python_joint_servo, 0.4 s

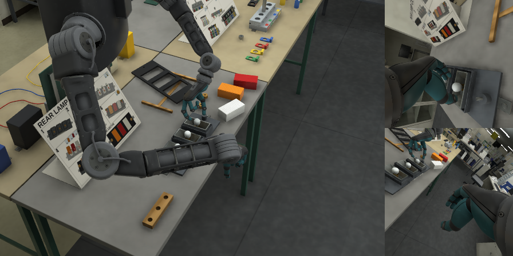R joints 26 44 -39 92 -101 65 126, 504 -211 187, 0 0 -100, 26 97 0, 44, tips 15 17 124, 24 75 125, 6 77 125, -10 40 66. L joints 21 56 -65 103 95 -53 -130, 309 159 83, 29 -35 -89, 79 61 1, 52, tips 15 -13 124, 24 -80 125, 6 -80 125, -10 -41 63. Torso joints 548. Base. Camera 587 -1222 1280, -15 73 -67, 98 20 0
right.servo_j([0.460, 0.771, -0.677, 1.600, -1.758, 1.126, 2.197])
right.gripper.move(0.044)
right.move_thumb(0.015, 0.017, 0.124)
right.move_index(0.024, 0.075, 0.125)
right.move_middle(0.006, 0.077, 0.125)
right.move_ring(-0.010, 0.040, 0.066)
left.servo_j([0.358, 0.974, -1.138, 1.801, 1.660, -0.924, -2.264])
left.gripper.move(0.052)
left.move_thumb(0.015, -0.013, 0.124)
left.move_index(0.024, -0.080, 0.125)
left.move_middle(0.006, -0.080, 0.125)
left.move_ring(-0.010, -0.041, 0.063)
torso.move(0.548)
base.move(0.000, 0.000, 0.000)

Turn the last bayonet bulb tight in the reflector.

right.move_thumb(0.015, 0.016, 0.124)
left.servo_j([0.433, 0.947, -1.194, 1.835, 1.497, -0.912, -1.641])
left.gripper.move(0.053)
left.move_index(0.024, -0.081, 0.125)
left.move_middle(0.006, -0.081, 0.125)
left.move_ring(-0.010, -0.040, 0.066)
